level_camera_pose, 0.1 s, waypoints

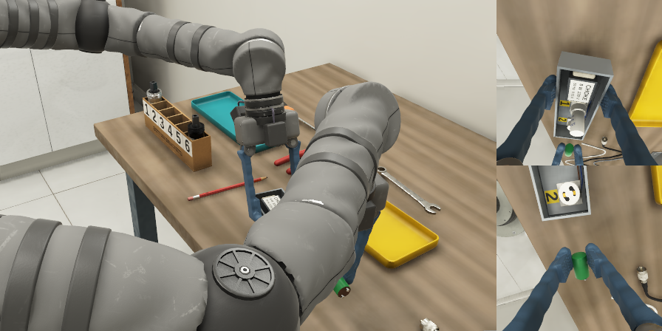R 122 542 580, -2 100 3, 93 1 38, 19. L 48 553 755, 12 94 -31, 93 0 36, 59. Camera 1419, 0 53 85, 100 0 0
R531635395498600503593501538019 L512638439512594469593500536059

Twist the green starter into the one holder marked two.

R522610407478594526588508546000 L512622437503594466600500508049
